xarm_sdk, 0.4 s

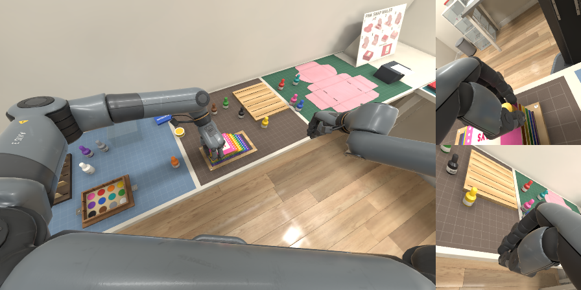R 520 -321 155, 1 0 -100, 100 8 1, 0, tips 16 41 123, 24 52 125, 6 50 124, -13 41 61. L 452 53 81, -3 -2 -100, 70 71 -3, 15, tips 25 -32 123, 25 -61 123, 6 -65 124, -14 -43 56. Base. Head 4 56. Camera 119 7 640, 56 4 -83, 7 -100 0
right.set_servo_cartesian([519.9, -321.0, 155.2, 179.3, -0.2, 94.8])
right.set_gripper_position(0)
right.move_thumb(16.4, 40.7, 123.3)
right.move_index(23.9, 51.9, 124.5)
right.move_middle(5.6, 49.9, 123.8)
right.move_ring(-13.3, 41.3, 61.5)
left.set_servo_cartesian([452.3, 52.6, 80.9, -178.1, -0.6, 135.4])
left.set_gripper_position(136)
left.move_thumb(24.7, -31.5, 123.1)
left.move_index(24.9, -61.5, 123.1)
left.move_middle(5.6, -65.3, 124.3)
left.move_ring(-13.6, -42.8, 56.3)
base.move(0.0, 0.0, 0.0)
head.move(3.9, 56.0)

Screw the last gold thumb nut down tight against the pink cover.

right.set_servo_cartesian([520.3, -322.6, 153.9, 179.4, -0.3, 94.8])
right.move_thumb(17.4, 44.6, 122.3)
right.move_index(23.9, 49.7, 123.9)
right.move_middle(5.6, 50.1, 123.3)
right.move_ring(-13.3, 41.8, 60.9)
left.set_servo_cartesian([456.6, 46.0, 82.2, -177.8, -0.5, 96.7])
left.set_gripper_position(4)
left.move_thumb(22.0, -40.6, 120.4)
left.move_index(25.1, -59.0, 122.3)
left.move_middle(5.6, -59.8, 121.9)
left.move_ring(-13.5, -43.0, 56.0)
